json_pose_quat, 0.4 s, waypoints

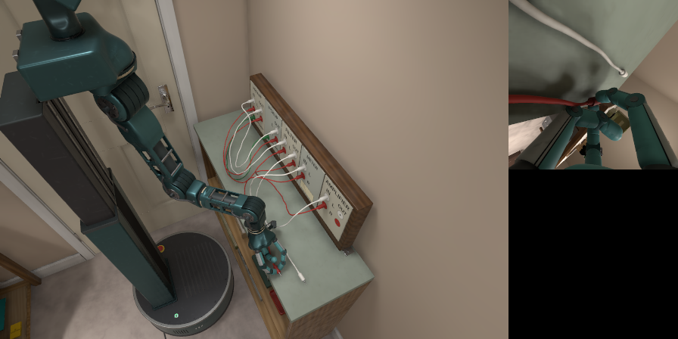R 354 -384 863, 15 -75 -65, 13 -64 76, 21, tips 0 29 105, 11 6 148, -12 7 149. Base. Camera 151 -727 1864, 23 59 -77, 92 -39 -2
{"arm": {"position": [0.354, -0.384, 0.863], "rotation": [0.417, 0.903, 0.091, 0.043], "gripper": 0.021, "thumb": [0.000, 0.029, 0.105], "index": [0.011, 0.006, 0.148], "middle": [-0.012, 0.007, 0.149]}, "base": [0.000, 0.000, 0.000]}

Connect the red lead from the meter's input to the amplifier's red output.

{"arm": {"position": [0.355, -0.384, 0.869], "rotation": [0.418, 0.903, 0.095, 0.042], "gripper": 0.006, "thumb": [0.000, 0.029, 0.106], "index": [0.003, -0.002, 0.143], "middle": [-0.001, -0.005, 0.140]}}
